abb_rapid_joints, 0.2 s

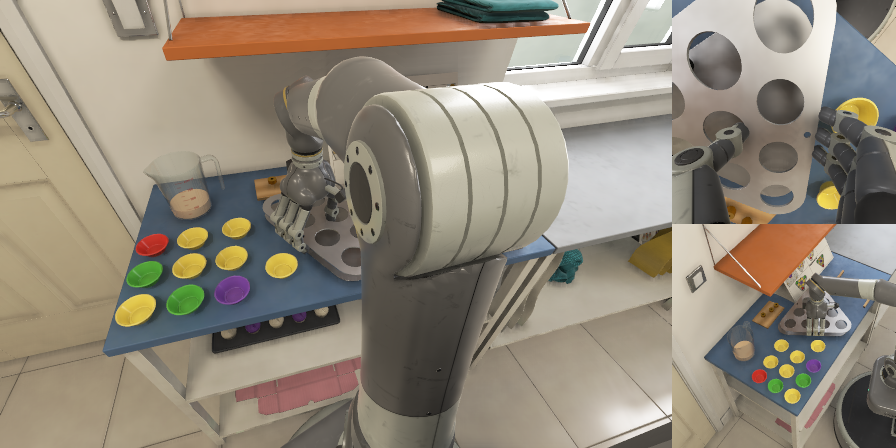R joints 39 3 26 108 -25 82 -140, 486 -109 817, 0 -1 -100, -24 97 -1, 87, tips 0 -59 176, 30 52 178, 0 52 178, -30 52 178. Torso joints 423. Base. Head -31 42. Camera 12 114 1299, 63 -38 -67, -52 -86 0
MoveAbsJ [38.9,2.7,25.6,108.0,-25.2,82.2,-140.3], vmax, fine, tool0;
g_MoveTo 87.3;
Set_thumb [0.0,-58.9,175.8];
Set_index [30.3,51.8,177.7];
Set_middle [0.0,51.8,177.8];
Set_ring [-30.3,51.9,177.9];
Set_torso [423.4];
Set_base [0.0,0.0,0.0];
Set_head [-31.1,42.2];

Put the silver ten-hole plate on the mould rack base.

MoveAbsJ [38.5,4.4,25.6,106.3,-26.0,81.3,-138.7], vmax, fine, tool0;
g_MoveTo 72.4;
Set_thumb [0.0,-37.2,174.6];
Set_index [30.3,40.6,176.9];
Set_middle [0.0,39.6,177.0];
Set_ring [-30.3,39.7,177.1];
Set_head [-31.0,42.2];
